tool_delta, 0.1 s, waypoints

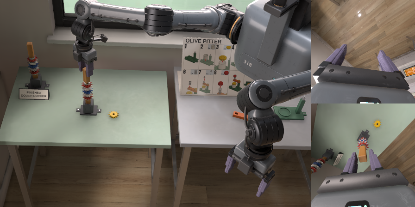R -209 1146 1282, 0 100 0, 72 0 -70, 36. L 307 930 632, 0 100 0, 72 0 -69, 94. Base. Camera 1390, 5 72 70, 100 -7 0

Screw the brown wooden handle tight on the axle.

R500499499500500501483 L500500500 B500500500
